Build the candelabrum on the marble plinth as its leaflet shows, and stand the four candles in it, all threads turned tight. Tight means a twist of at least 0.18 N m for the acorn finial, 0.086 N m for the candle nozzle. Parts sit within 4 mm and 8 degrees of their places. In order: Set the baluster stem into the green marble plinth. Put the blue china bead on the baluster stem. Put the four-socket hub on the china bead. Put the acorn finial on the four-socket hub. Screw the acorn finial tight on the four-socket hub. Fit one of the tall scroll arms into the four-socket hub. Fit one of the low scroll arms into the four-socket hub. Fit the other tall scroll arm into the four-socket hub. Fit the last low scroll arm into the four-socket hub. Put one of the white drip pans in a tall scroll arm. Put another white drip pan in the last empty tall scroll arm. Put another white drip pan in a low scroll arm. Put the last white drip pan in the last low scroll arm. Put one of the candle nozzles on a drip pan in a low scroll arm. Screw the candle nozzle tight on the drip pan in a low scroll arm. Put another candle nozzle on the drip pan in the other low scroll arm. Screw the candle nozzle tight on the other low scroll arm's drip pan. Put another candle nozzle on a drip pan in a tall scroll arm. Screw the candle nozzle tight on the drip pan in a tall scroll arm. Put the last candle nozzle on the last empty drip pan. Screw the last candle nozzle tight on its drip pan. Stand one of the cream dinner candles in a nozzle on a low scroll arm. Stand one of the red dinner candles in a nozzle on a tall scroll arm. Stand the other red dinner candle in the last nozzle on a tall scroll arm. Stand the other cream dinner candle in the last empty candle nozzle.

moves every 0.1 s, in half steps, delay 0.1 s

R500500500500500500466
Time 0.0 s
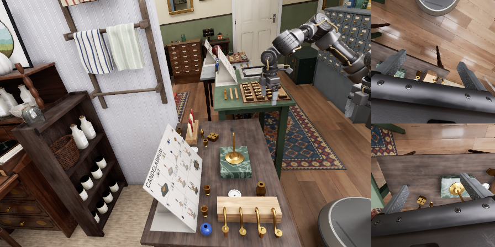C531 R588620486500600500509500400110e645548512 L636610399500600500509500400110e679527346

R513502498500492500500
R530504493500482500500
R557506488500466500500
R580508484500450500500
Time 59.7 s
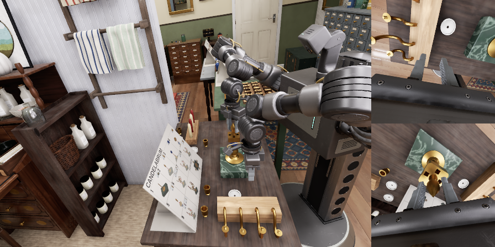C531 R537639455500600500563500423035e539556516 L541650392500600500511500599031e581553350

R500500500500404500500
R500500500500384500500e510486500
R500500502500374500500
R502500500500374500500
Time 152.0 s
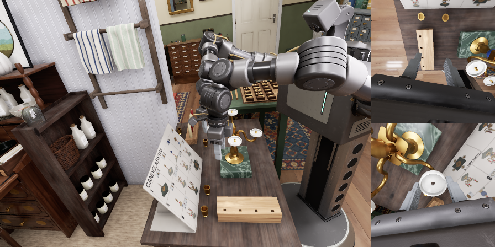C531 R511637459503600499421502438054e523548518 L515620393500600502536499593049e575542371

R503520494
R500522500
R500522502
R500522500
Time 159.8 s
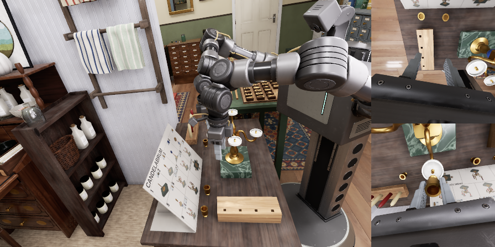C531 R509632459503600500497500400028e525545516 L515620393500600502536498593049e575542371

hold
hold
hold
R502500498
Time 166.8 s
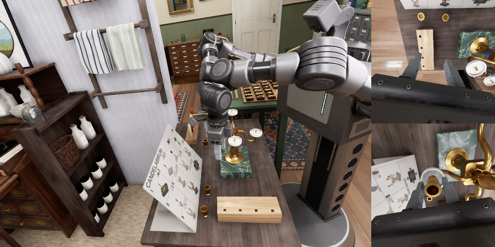C531 R512639458504600500599496512038e523549516 L515620393500600501536499593049e575542371

R500500500496374501500e511482494
R500498500496374501500
R500498500496374501500
R500500500496372501500e512480492
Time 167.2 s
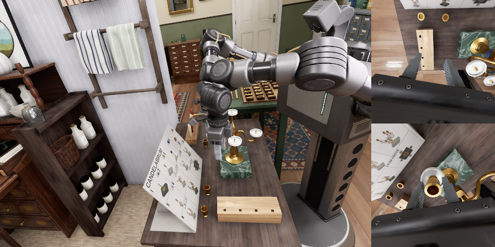C531 R512639458503600500555498584038e525545514 L515620393500600502536499593049e575542371

R500500500496372501500e503494496
R500500500496372499500
R500500500496374499500
R500500500496372501500e500502502
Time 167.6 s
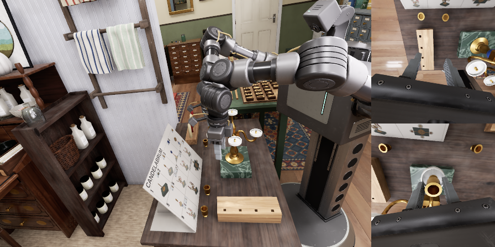C531 R512639458504600500471501596038e526543514 L515620393500600502536499593049e575542371

R502498500496374501500
R502500500496372501500
R500500500496372501500e498502500
R500500500496372499500
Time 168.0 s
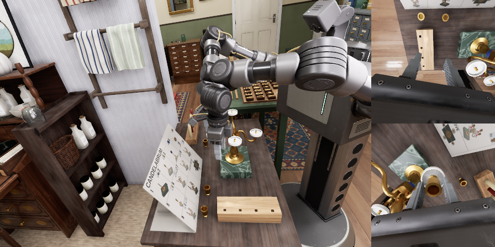C531 R512639458503600500408503538038e527542513 L515620393500600502536499593049e575542371

R500500500496374499500e496506501
R500500500496374499500
R500500500496374501500
R500498500496372501500e500502502
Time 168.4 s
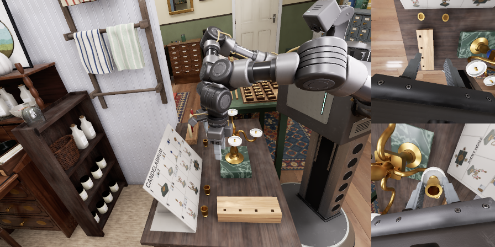C531 R512639458504600500411503454038e526543514 L515620393500600502536499593049e575542371

R500498500496372501500
R500500500496384499500
R500500500498404500500
R502500498498436500479
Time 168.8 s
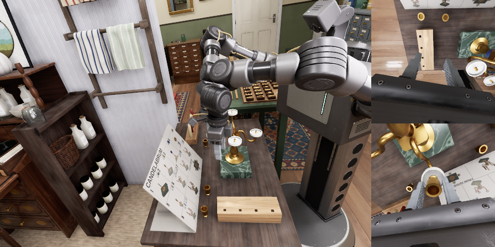C531 R512639458503600500466501406038e527542513 L515620393500600502536499593049e575542371

R500498498498470500500
R500500500500492500500
hold
R500500500500518500500
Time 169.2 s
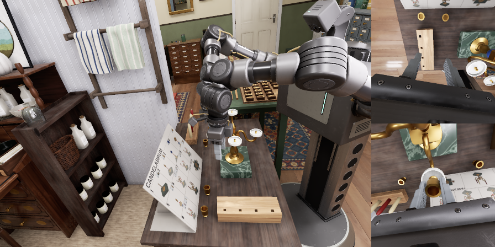C531 R512639458503600500494500400028e527542513 L515620393500600502536499593049e575542371

R500500500502548500500
R500500500502580500500
R500500500504606501500
R500500500504622499500
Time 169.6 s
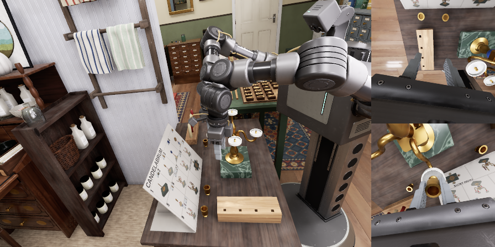C531 R512639458503600500457501410028e526543513 L515620393500600502536499593049e575542371

R500500500504626499500
R500500500504628501500e490514508
R500500500504628501500
R500500500504626501500
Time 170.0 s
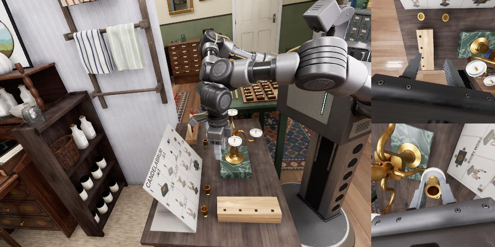C531 R512639458503600500403503475028e524547515 L515620393500600502536499593049e575542371

R500500500504628499500
R502500500504628499500e493514505
R502500500504628499500
R502500500504626501500
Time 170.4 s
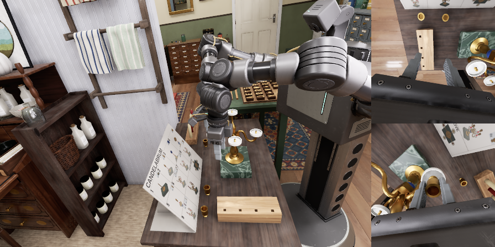C531 R512639458503600500413503549028e522550516 L515620393500600502536498593049e575542371

R502500500504628499500e500500500
R502500500504628499500
R502500500504626499500e500502498
R502500498504626499500e502496498
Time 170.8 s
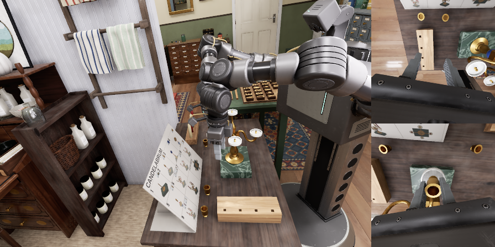C531 R511639458503600500493501600028e522551517 L515620393500600502536499593049e574542371

R502500498504628499500e505492497
R504500499504628499500
R504500501504628499500e498506502
R502500500504628499500e500496498
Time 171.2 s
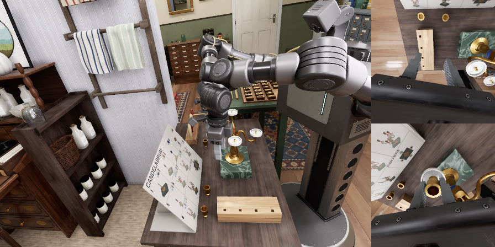C531 R511639458503600500572498569028e522551516 L515620393500600502536499593049e575542371

R502500498504626499500
R502500498504628499500e498504500
R502500498504628499500e502496498
R502500500504628499500
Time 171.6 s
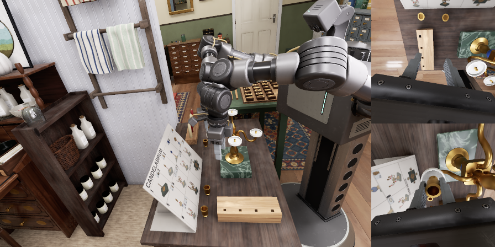C531 R512639458503600500599497489028e521552516 L515620393500600502536499593049e574542371

R502498500504628501500e498506502
R500500500502606498500
R500500500502568498500
R500500500500538500500
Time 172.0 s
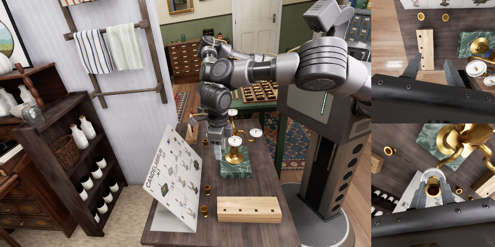C531 R512639458503600500562498422028e521552517 L515620393500600502536499593049e575542371

R500498500500524500500
R500500500500522500500
R500500500500522500500
R500500500500518500500
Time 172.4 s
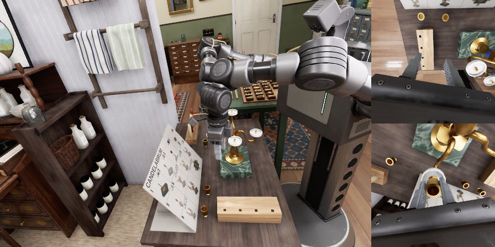C531 R512639458503600500549498413028e520554517 L515620393500600502536499593049e575542371

R500500500500510500500
hold
hold
R500500500500500500510
hold
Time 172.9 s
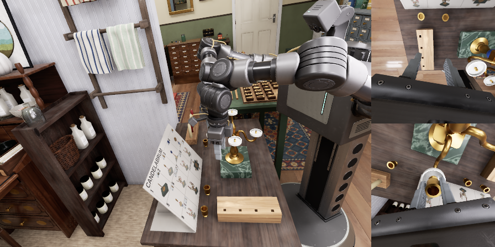C531 R512639458503600500541498409028e520554517 L515620393500600502536499593049e575542371

hold
hold
R500498500500482500500
R500498500498452500500e505488497
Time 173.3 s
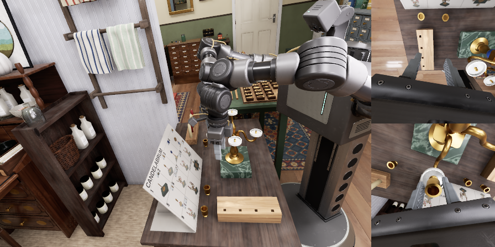C531 R512639458503600500541498409038e520554517 L515620393500600502536499593049e575542371

R500500498498420502500
R500500500496394501500
R502500500496380501500e509484496
R500500500496374499500
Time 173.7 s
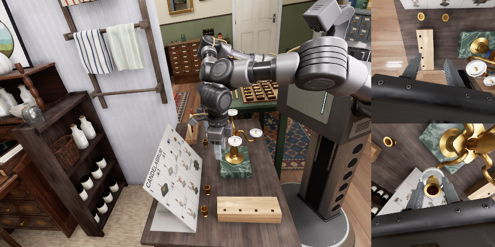C531 R512639458503600499585497448038e521552517 L515620393500600502536499593049e574542371

R500498500496374501500
R500498500496374501500e509480494
R502500500496372501500
R502500498496372501500
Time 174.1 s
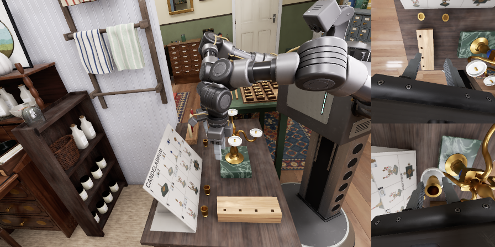C531 R512639458503600499598497521038e523549516 L515620393500600502536499593049e575542371

R500500500496372501500e512482492
R500500502496374501500
R500498500496372501500
R502498498496372499500e510482490
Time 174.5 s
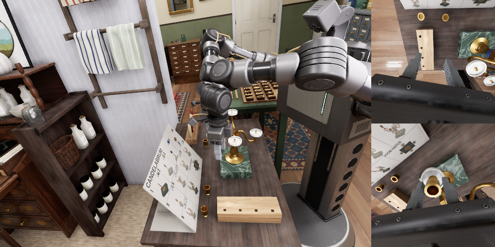C531 R512639458503600499536499593038e525545515 L515620393500600502536498593049e575542371

R500500500496372501500e503494494
R500500500496374501500
R500502500496374501500
R500498500496374501500e498504502
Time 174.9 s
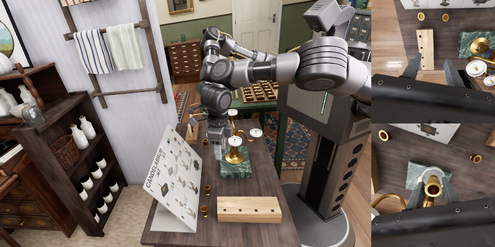C531 R512639458503600500452502587038e526543514 L515620393500600502536499593049e575542371

R500498500496372499500
R500500500496374499500
R500500500496372501500e500500500
R502500500496372501500
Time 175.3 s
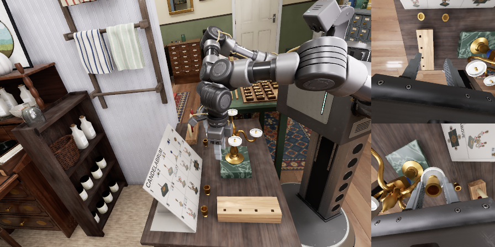C531 R512639458504600500405503530038e526543513 L515620393500600502536499593049e575542371

R500500500496372501500e500502502
R500500500496374499500e500502500
R500500500496374499500
R500500500496374499500
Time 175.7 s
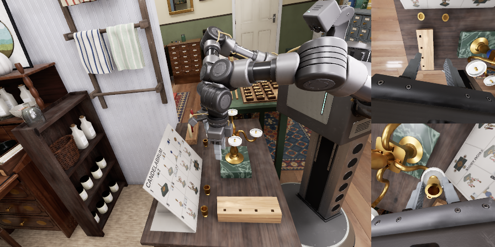C531 R512639458503600500423502436038e526543514 L515620393500600502536499593049e575542371

R500500500496384501500
R500498498496406501500
R500498500498438500479
R500500500500470500500
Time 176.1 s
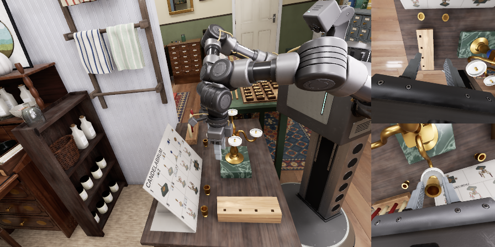C531 R512639458503600499486500401038e528541513 L515620393500600502536499593049e575542371

hold
hold
R502500500500500500500
hold
R502500500500516500500
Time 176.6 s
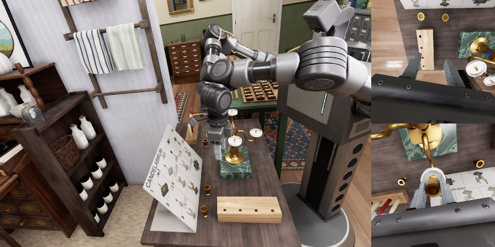C531 R512639458503600500493500400028e528541512 L515620393500600502536499593049e575542371

R500500500502548500500
R500500500502582498500
R500500500502608498500e491512506
R500500500504620501500
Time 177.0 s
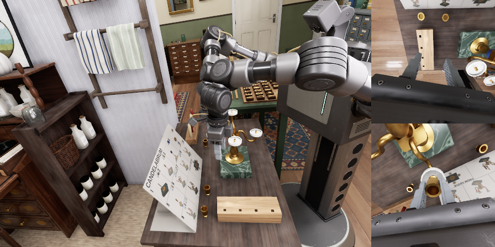C531 R512639458504600500456501410028e527542513 L515620393500600502536499593049e575542371

R500500500504626501500
R500500500504628499500
R500500500504628499500
R502500500504628501500e493514507
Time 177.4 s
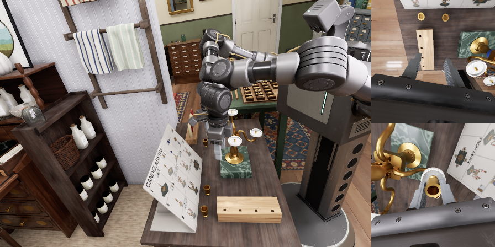C531 R512639458504600500403503475028e525545514 L515620393500600502536499593049e575542371

R502500500504628501500
R502500500504628501500
R500500498504628499500
R502500500504628499500e491516502
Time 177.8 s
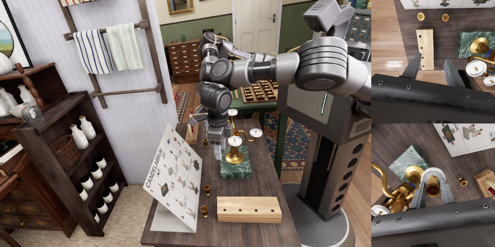C531 R512639458503600500419503559028e523549516 L515620393500600502536499593049e575542371

R502500500504628499500
R502500500504626499500e496508501
R502500500504626499500e502496498
R502500498504628499500
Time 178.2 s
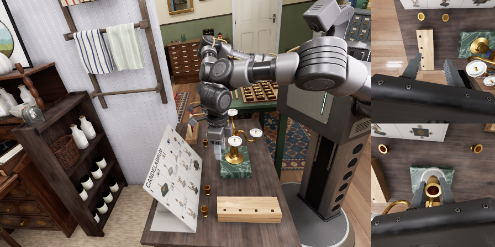C531 R512639458503600499493501600028e521552517 L515620393500600502536499593049e575542371

R502500498504628499500
R502500500504628499500e500498498
R502500500504628499500e505492497
R502500500504628499500
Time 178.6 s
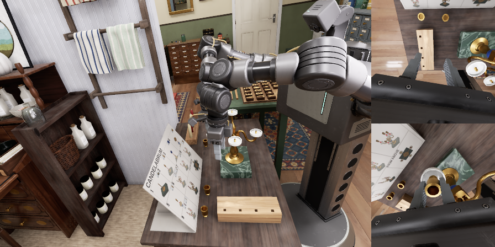C531 R512639458503600499573498569028e521552517 L515620393500600502536499593049e575542371

R502500498504628499500e500500498
R502500498504628499500e503494496
R502500500504626499500
R502500500504628499500e496508501
